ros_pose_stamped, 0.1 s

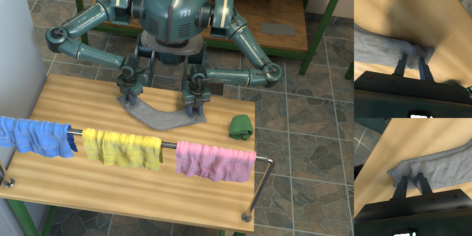R 335 -130 818, 1 0 -100, 54 84 1, 31. L 357 157 819, 15 6 -99, -37 93 -1, 32. Base. Camera 1476 117 2210, -61 -2 -79, -12 99 7
right_pose: {position: {x: 0.3347, y: -0.1303, z: 0.8178}, orientation: {x: 0.280, y: 0.960, z: 0.002, w: 0.003}}
right_gripper: {position: 0.0311}
left_pose: {position: {x: 0.3567, y: 0.1569, z: 0.8191}, orientation: {x: -0.190, y: 0.978, z: 0.013, w: 0.082}}
left_gripper: {position: 0.0317}
base: {forward: 0.0000, left: 0.0000, turn_left: 0.000}

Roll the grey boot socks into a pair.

right_pose: {position: {x: 0.3327, y: -0.1333, z: 0.8168}, orientation: {x: 0.280, y: 0.960, z: 0.001, w: 0.002}}
right_gripper: {position: 0.0380}
left_pose: {position: {x: 0.3557, y: 0.1598, z: 0.8181}, orientation: {x: -0.191, y: 0.978, z: 0.013, w: 0.081}}
left_gripper: {position: 0.0377}
base: {forward: 0.0000, left: 0.0001, turn_left: 0.000}
